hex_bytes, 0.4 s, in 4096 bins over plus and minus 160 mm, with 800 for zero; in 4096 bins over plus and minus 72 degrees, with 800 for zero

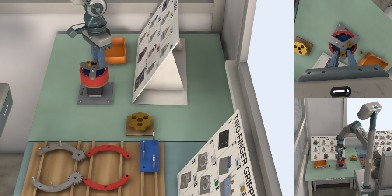R -167 975 1364, 0 100 1, -61 0 80, 28. Base. Camera 1104, 0 64 77, 100 0 0

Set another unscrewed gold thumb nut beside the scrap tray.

8008008007FF8007F9DFE800800800
